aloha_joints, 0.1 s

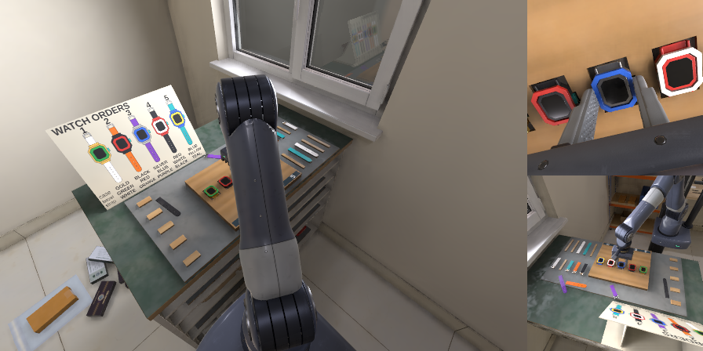R joints 30 48 73 0 60 -32, 514 -263 908, 0 0 -100, 4 -100 0, 39. Torso joints 503. Base. Head -43 46. Camera 0 97 1530, 50 -48 -72, -69 -73 0
[0.525, 0.829, 1.268, -0.001, 1.040, -0.563, 0.36, 0.503, 0.000, 0.000, 0.000, -0.759, 0.808]

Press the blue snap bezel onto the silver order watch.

[0.524, 0.830, 1.269, -0.001, 1.040, -0.562, 0.46, 0.503, 0.000, 0.000, 0.000, -0.759, 0.808]
